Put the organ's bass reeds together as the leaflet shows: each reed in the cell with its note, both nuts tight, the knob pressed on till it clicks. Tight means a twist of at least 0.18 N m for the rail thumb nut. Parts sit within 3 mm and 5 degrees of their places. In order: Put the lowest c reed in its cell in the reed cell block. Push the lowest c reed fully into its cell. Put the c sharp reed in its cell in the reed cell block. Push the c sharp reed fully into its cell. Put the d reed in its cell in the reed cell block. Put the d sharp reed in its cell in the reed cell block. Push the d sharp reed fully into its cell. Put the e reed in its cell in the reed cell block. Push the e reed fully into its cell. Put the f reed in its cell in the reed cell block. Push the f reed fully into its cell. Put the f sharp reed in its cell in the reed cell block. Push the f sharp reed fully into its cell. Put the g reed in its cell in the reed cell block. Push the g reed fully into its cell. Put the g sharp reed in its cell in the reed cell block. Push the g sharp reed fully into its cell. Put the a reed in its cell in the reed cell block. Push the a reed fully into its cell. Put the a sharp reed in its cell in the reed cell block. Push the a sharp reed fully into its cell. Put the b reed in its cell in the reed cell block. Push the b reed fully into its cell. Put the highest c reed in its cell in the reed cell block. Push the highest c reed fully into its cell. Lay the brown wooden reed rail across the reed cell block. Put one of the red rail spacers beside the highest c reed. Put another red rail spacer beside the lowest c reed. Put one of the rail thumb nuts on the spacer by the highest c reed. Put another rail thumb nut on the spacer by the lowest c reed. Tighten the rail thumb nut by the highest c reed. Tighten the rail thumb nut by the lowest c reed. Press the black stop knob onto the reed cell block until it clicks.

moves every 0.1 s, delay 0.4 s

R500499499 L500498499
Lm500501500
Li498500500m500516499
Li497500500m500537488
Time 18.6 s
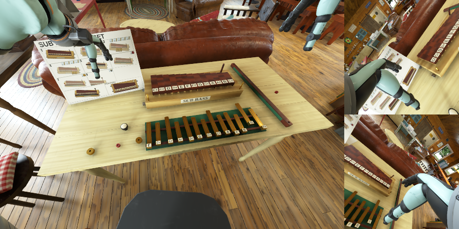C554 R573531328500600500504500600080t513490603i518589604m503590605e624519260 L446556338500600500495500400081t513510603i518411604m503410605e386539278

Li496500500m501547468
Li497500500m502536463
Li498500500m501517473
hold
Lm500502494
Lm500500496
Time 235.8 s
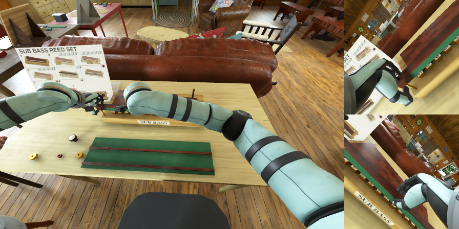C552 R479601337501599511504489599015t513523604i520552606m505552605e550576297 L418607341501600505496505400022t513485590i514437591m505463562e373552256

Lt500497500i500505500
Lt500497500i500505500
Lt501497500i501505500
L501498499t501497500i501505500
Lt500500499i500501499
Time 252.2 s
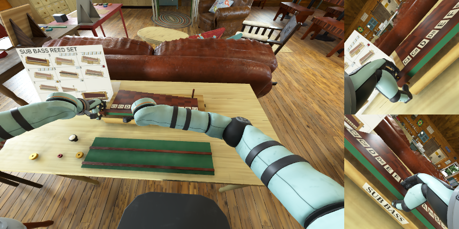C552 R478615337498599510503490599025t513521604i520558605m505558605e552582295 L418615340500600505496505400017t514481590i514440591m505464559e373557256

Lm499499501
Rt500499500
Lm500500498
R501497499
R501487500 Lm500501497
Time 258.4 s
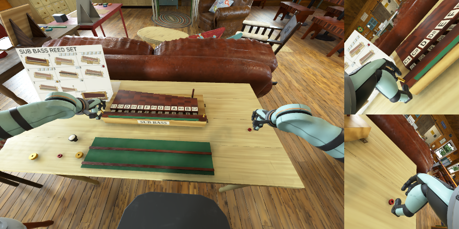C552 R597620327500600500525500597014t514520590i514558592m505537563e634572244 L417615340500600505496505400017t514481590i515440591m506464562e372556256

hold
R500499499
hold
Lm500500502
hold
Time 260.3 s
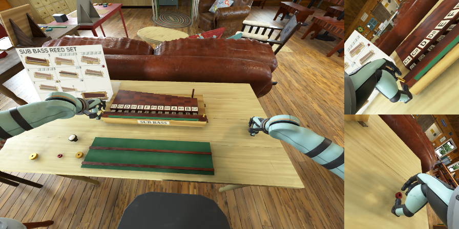C552 R599633328500600500526500597014t514520590i514558592m505537563e632580242 L417615340500600505496505400017t514481590i515440591m506463562e372556256

Rt501505500i500496500
hold
Ri500496501
Ri500496501
Ri500496501
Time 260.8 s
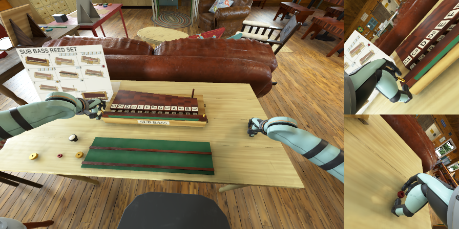C552 R599635328500600500526500596013t514521590i514558591m505537563e631581242 L417615340500600505496505400017t514481590i515440591m505463562e372556256

Rt500502500i500496501
Rt500503500i500496501
Rt500499500i500500501
Rt500501499i500499499m500500499 Lm500500501
Rt500502498i500497498m500500497
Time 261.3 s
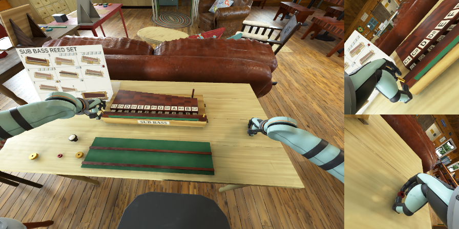C552 R599635328500600500526500597006t515525590i515552591m505537563e631581242 L417615340500600505496505400017t514481590i515440591m505464563e372556256

hold
Rt500503499m500500497
Ri500497500m500500497
hold
R500499499m500500497
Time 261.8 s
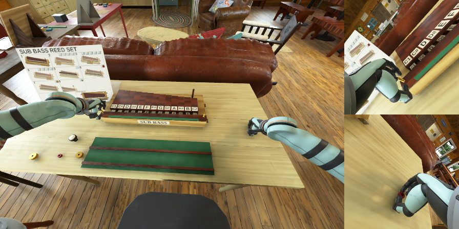C552 R599635328500600500526500597005t515526590i515551590m505537561e631581241 L417615340500600505496505400017t514481590i515440591m505464562e372556256

R500496499
R500491499 Lm500499501
R500485499t501504499i501496498m500500498
R499481499
R493472501
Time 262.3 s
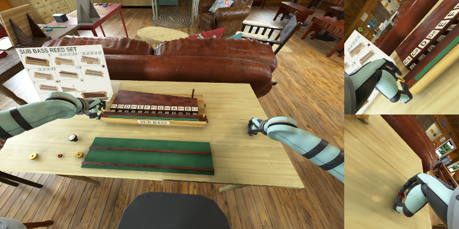C552 R599635328500600500526500597005t514526590i515551591m505537557e631581241 L417615340500600505496505400017t514481590i515440591m505464562e372556256

R484463502500499500500
R474462503500498500500
R466465504500498500500
R460469505499498500500
R457474505499497500500
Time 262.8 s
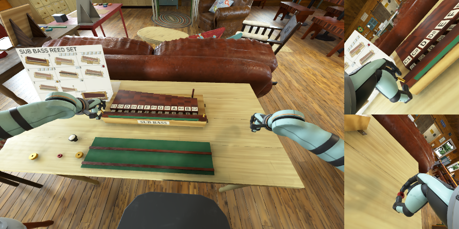C552 R596624328500600500526500597005t515526590i515550591m505537555e633577243 L417615340500600505496505400017t514481590i515440591m505463562e372556256

R454480505500497500500
R453485506500497500500
R452487506500497501500 Lm501500502
R451489505500497501500
R452489505500497501500
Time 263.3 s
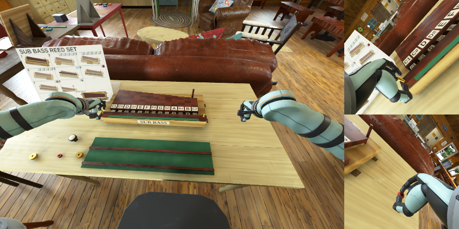C552 R575607331501600500522500598005t515526590i515550591m505537554e628574258 L417615340500600505496505400017t514481590i515440591m505463562e372556256

R455490505500497500500
R466496504500498500500
R478502502500498501500
R490507500 Lm499500502
R498510499
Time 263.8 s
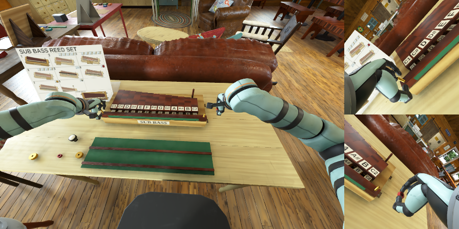C552 R548601334500600500516500599005t515526590i515550591m505537554e612576279 L417615340500600505496505400017t514481590i515440591m506464562e373556256

R501508499e498511496
R501505499
R501502499501500500500 Lm500500501
hold
hold
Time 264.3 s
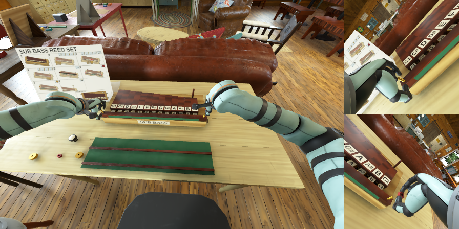C552 R540604335500600499514501599005t515526590i515550591m505537554e604578285 L417615340500600505496505400017t514481590i515440591m505464563e373556255

Lm500499500
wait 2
R499504499
R497509499
R498509499 Lm500500501
R501506500
R502504500
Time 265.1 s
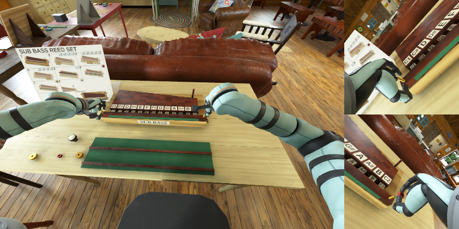C552 R540605335500600500514500599005t515526590i515550591m505537554e604580284 L417615340500600505496505400017t514481590i515440591m505463562e373556255

R503503501 Lm500501501
R503501501
hold
R500499500
R499499499
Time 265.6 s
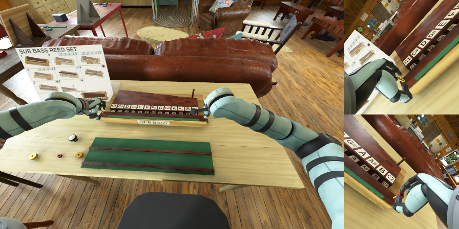C552 R539610335500600500514500599005t515526590i515550591m505537554e603583283 L417615340501600505496505400017t514481590i515440591m505463562e373556255

hold
R501499497t500502500i500497499
Ri500498499m500500501
R503499499m500500502
R503500500
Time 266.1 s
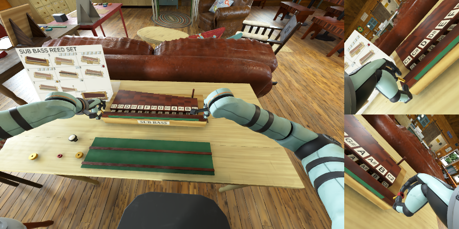C552 R539611336500600500514500599004t515526590i515550591m505537554e603583282 L417615340501600505496505400017t514481590i515440591m505464563e373556255

R501501501 Lm499499500
hold
R501500499
hold
hold
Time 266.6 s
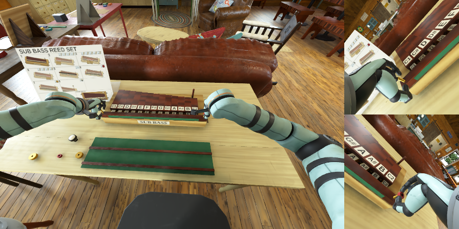C552 R539611335500600500514500599004t515526591i515550591m505537556e603583282 L417615340501600505496505400017t514481590i515440591m505464563e373556255

Lm500501501
hold
hold
Lm501500501
hold
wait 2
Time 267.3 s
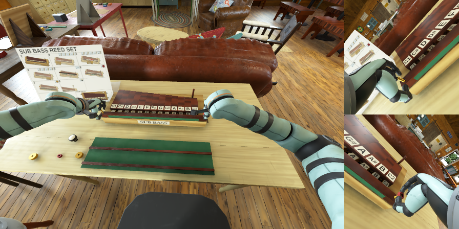C552 R539612335500600500514500599005t515526591i515550591m505537556e603584282 L417615340501600505496505400017t514481590i515440591m504463562e373556255

R501503499
R501508499
R501510499
R501509498t500502499m500500501
R501505498t500501500i500499500m500500501
Rt500499500i500501500m500500499
R501499499t500498500m500500499
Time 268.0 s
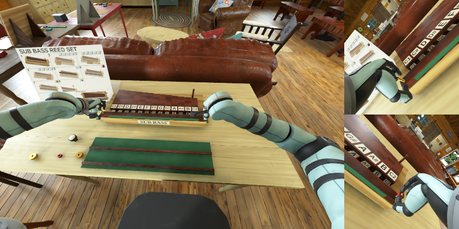C552 R539614336500600500514500599005t515526591i515550591m505537556e603585281 L417615340501600505496505400017t514481590i515440591m505464562e373556256

Rt500497500i500502500
Rt500497500i500503500
Rt499494501i499507500m500500501
Rt499496500m500500504
Rm500500505 Lm500501500
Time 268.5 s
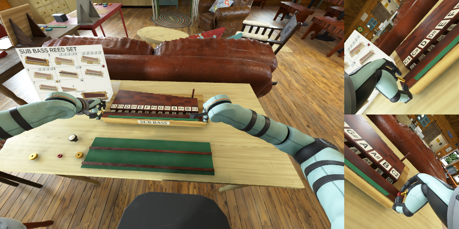C552 R539616335500600500514500599006t515525591i515551591m505537556e603586280 L417615340501600505496505400017t514481590i515440591m505464562e373556255

Lm500501500
Rm500500503 Lm500501500
Lm500500501
Lm500499500
hold
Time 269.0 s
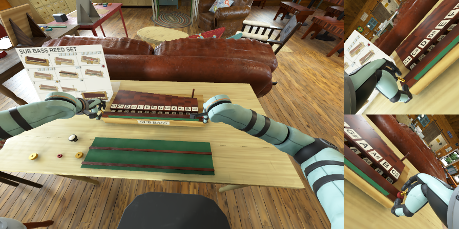C552 R539617335500600500514500599015t514520591i514558591m505537559e603586280 L417615340501600505496505400017t514481590i515440591m505464562e373556255

hold
L501484499m500500501
L500470497t500499500i500502500
L490469486500497501500t500498500m500501500
L479476473499494500500t500495499i500504499m500500497
L471486465499493500500t500499500i499500500m500500499
L468494461499492500500m500500501
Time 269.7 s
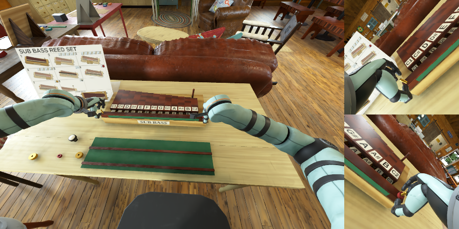C552 R539617335500600500514500599015t514520590i514558591m505537562e603586280 L417611339501600505496505400017t514481590i515440591m505463562e373555255

L467498460498491500500
L467500460498490500500m500500501e520448481
L467504459498491500500e517464481
L467509460498491500500
L469517462498491500500
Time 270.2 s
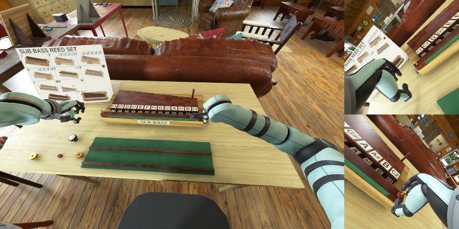C552 R539616335500600500514500599015t514520590i514558591m505537562e603586280 L406603325500600505507505400014t514479590i514442591m505464561e373527242

L471525464498492500500
L474531468499493500500
L478534473499494500500
L487529482499496501500
L495522491499498501500
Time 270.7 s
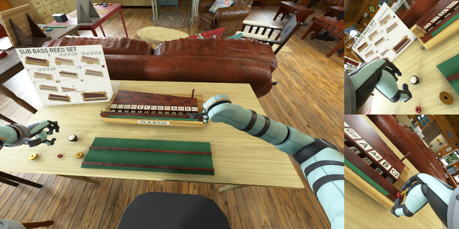C552 R539617335500600500514500599015t514520590i514558591m505537562e603586281 L386609302500600502525501403015t514480590i514441591m505464562e381510232

L499513496
L500505498
hold
hold
hold
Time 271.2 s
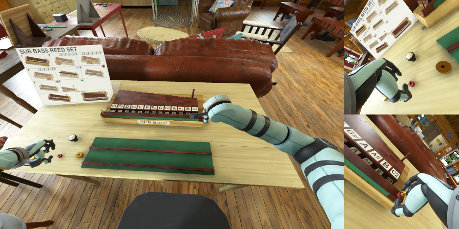C552 R539617335500600500514500599015t514520590i514558591m505537562e603586281 L378625293500600500533500405015t514480590i514441591m505464562e376519231

L500504500
L499510501
L499513502
L499513501
L500512500
L501511499
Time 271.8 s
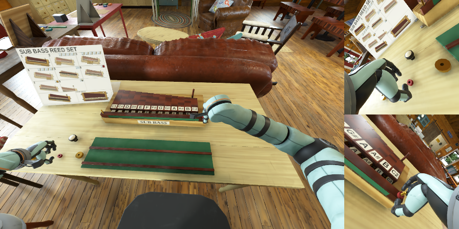C552 R539617335500600500514500599015t514520590i514558591m505537562e603586281 L378627293500600500533500406015t514480590i514441591m505464562e375521232

L501506499
hold
Lt500498500i500502501
Lt500496500i500504501
hold
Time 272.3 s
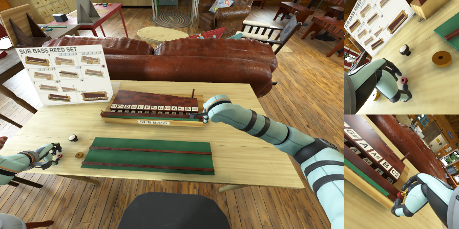C552 R539617335500600500514500599015t514520590i514558591m505537562e603586280 L377634293500600500533500405015t514480590i514441591m505464562e373527236

Li500504501
Lt501498501i501504501
Li500504501
Lt500498500i500504501
Lt500498500i500504501
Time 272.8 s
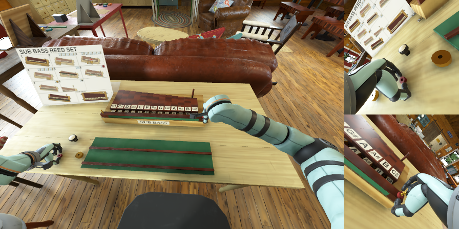C552 R539617335500600500514500599015t514520590i514558591m505537562e603586281 L377635294500600500533500406010t514476590i515444591m505464562e372527237

Lt500501500i500500501
Lt500499499i500502499m500500498
Lt500498499m500500497
Lt501496499i501503499
Lm500500497
Lm500500497
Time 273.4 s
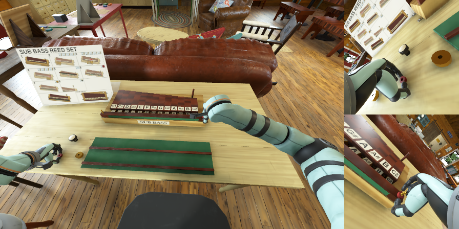C552 R539617335500600500514500599015t514520590i514558591m505537562e603586281 L377635294500600500533500406006t514475590i515449591m505464562e372527237

hold
L501499499m500500497
L501495499
L501491499
L500485499t501498500i500502500m500499499
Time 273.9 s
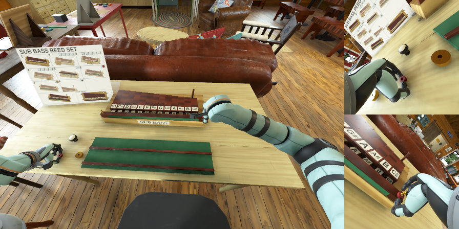C552 R539617335500600500514500599015t514520590i514558591m505537562e603586281 L377635294500600500533500406005t514474590i516449590m505464559e372527237

L502479499t500499500m500499500
L507470505500501500500m500500501
L512462513500503500500
L519462520500504500500t500497499i500503499
L525465527500505500500
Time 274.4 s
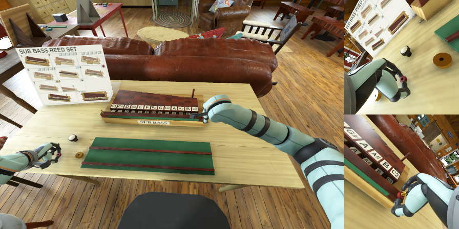C552 R539617335500600500514500599015t514520590i514558591m505537562e603586280 L377632293500600500533500406005t515474590i516449591m505463555e374524235

L529470531500505500500
L530474533501506499500
L532480534501506499500m500500501
L533484536500506500500i501503499
L533487536500507500500
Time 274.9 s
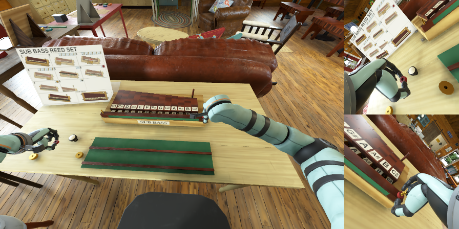C552 R539617335500600500514500599015t514520590i514558591m505537562e603586281 L385614303499600500527500404005t515474590i515449592m505463556e378515232

L534489537501507499500
L534489537501506499500
L532490534501506500500
L525495526501505501500
L517500517501503500500
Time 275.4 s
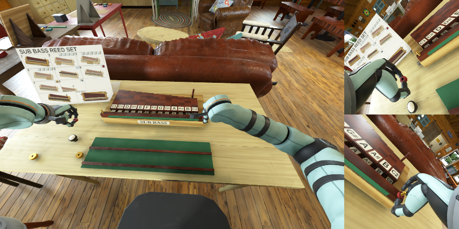C552 R539617335500600500514500599015t514520590i514558591m505537562e603586281 L402604323500600499516499401005t515474590i515450592m505463557e373526241

L509506508e503511512
L503510501
L501508499
L500504499
L500502499
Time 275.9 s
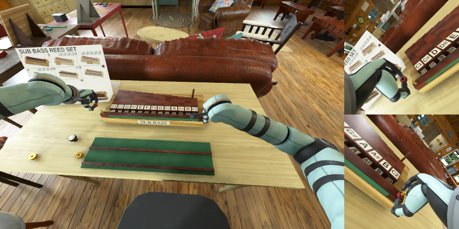C552 R539617335500600500514500599015t514520590i514558591m505537562e603586280 L416601339500600499506499400005t515474590i516450592m505463557e373545257

hold
hold
L501498498
L501499498
L500504498
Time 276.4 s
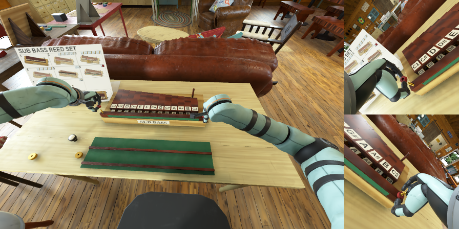C552 R539616335500600500514500599015t514520590i514558591m505537562e603586280 L417605340500600500506500400005t515474590i516450592m505463557e373546258

L499508497
L499508497
L500506499
L500504500
L499502501
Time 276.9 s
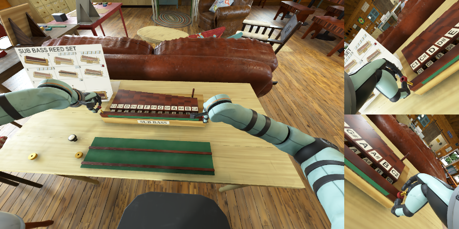C552 R539616335500600500514500599015t514520590i514558591m505537562e603586280 L417606339500600500506500400005t515474590i516450592m505463557e373547258

L499500501
hold
L500499499
L500499498
L501498497
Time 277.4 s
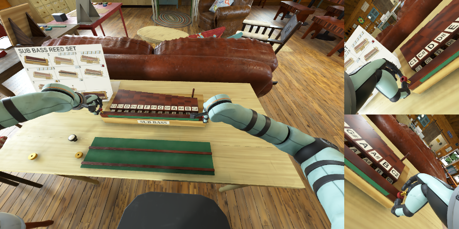C552 R539616335500600500514500599015t514520590i514558591m505537562e603586280 L416610340500600500506500400005t515474590i516450592m505463557e373549258

L503498498
L503499499
L502499500
L500499500
L499500500
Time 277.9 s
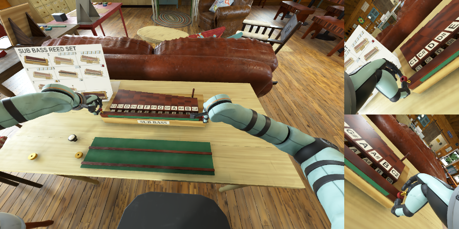C552 R539616335500600500514500599015t514520590i514558591m505537562e603586280 L416610339500600500506500400005t515474590i516449592m505463557e373549258

L499500499
L500500498
hold
hold
L501498499
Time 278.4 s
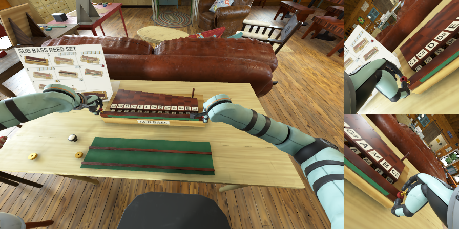C552 R539616335500600500514500599015t514520590i514558591m505537562e603586280 L416611340500600500506500400005t514474590i516450592m505463557e373549258

hold
L501499499
L501503499
L501507499
L501508499
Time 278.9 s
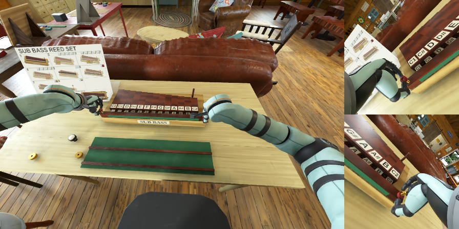C552 R539616335500600500514500599015t514520590i514558591m505537562e603586280 L416611340500600500506500400005t514474590i516450592m505463557e373550258

L501508498t501499500i500502499
L501504498t500499500i500501500
Lt500501500i500499500
Lt500501500
Lt500502500i500498500
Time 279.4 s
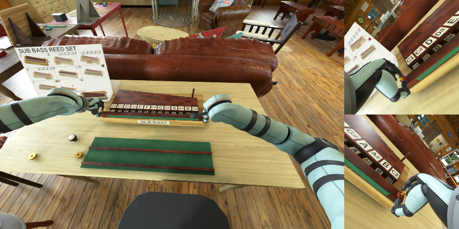C552 R539616335500600500514500599015t514520590i514558591m505537562e603586280 L416615340500600500506500400005t514474590i516450592m505463557e373551258

Lt500503500i500497500
Lt499506500i499493500m500500501
Li499492500m500500503
Lt500503500m500500504
Li499498500m500500504
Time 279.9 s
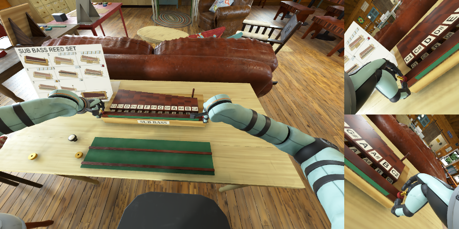C552 R539616335500600500514500599015t514520590i514558591m505537562e603586280 L416616340500600500506500400007t514475591i515448592m505463557e373552259

Li499501500
hold
hold
hold
R501485499 L501488499
